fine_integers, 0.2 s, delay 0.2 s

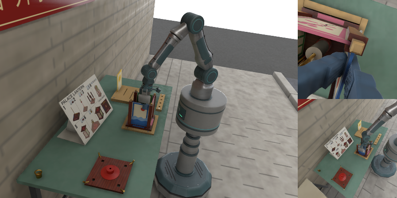R 481 122 181, -1 0 -100, 41 91 0, 3. Base. Camera 839 1304 985, -26 -82 -51, -96 24 11
48061,12153,18099,-6612,-30652,20,265,0,0,0

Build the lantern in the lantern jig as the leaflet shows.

48063,12280,17972,-6602,-30641,18,1265,-3,-19,-2
